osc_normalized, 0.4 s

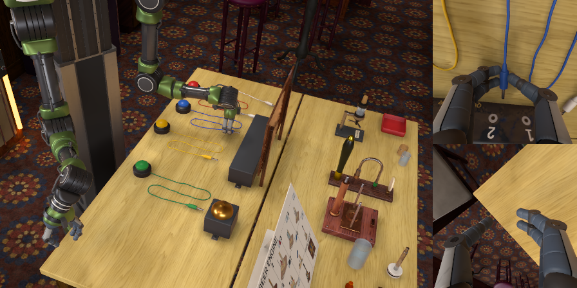R 502 -398 122, 0 0 -100, 0 100 0, 40, tips 0 -29 145, 12 28 147, -12 28 147. L 296 468 29, 0 0 -100, -54 84 0, 9, tips 0 12 142, 12 -14 145, -12 -14 145. Base. Camera 1408 -619 1277, -56 51 -65, 63 77 7

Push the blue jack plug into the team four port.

[0.000, 0.000, 0.000, 0.000, 0.000, 0.000, 0.37, 0.000, 0.000, 0.000, 0.000, 0.000, 0.000, 0.000, 0.000, 0.000, 0.280, -0.388, 0.045, 0.006, 0.003, -0.083, 1.00, 0.000, -0.004, 0.001, 0.000, -0.003, 0.002, 0.000, -0.006, 0.006, 0.000, 0.000, 0.000]
